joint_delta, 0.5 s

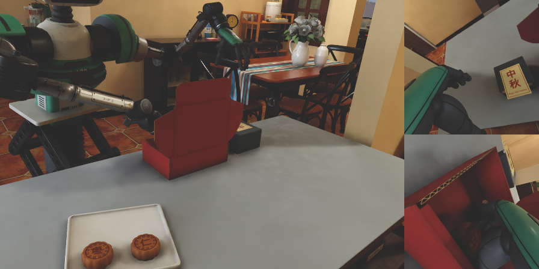R joints 97 24 -112 100 56 -30 5, 496 78 20, 41 -3 -91, 9 100 1, 68, tips 15 5 124, 21 89 126, 4 88 126, -12 87 122, -28 89 109. L joints 13 69 33 114 73 -97 11, 426 448 276, 0 0 -100, -100 0 0, 96, tips 15 12 123, 21 -106 124, 4 -106 125, -13 -107 122, -28 -104 102. Torso joints 240. Base. Camera 1080 -643 503, -53 76 -38, 80 59 6

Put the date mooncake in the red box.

R548513516529565476474501t500499500i500499500m500501500r500501500l500501500 L500500501500500500500500 B500500500
